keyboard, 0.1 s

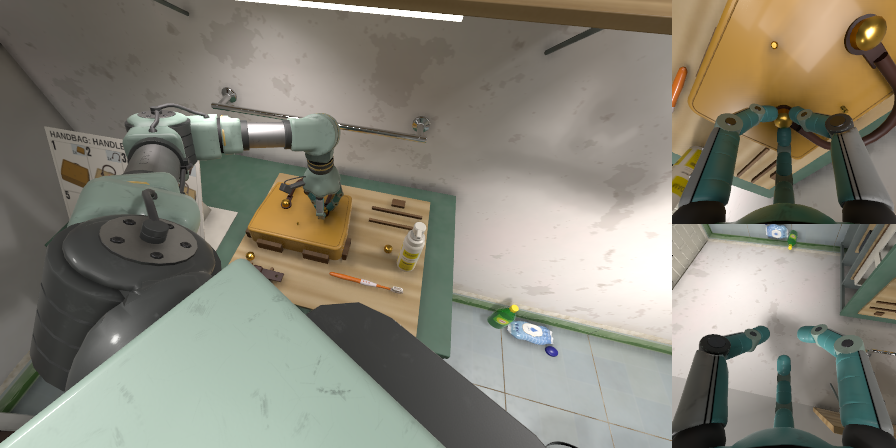R 526 270 61, 31 79 53, -76 -13 63, 38, tips 0 -27 147, 23 13 146, -23 13 146. L -36 603 504, 0 100 0, -81 0 58, 18, tips 0 15 146, 15 -8 146, -16 -9 147. Base. Head 42 53. Camera 694, 0 80 60, 100 0 0

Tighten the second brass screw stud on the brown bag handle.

L> x15
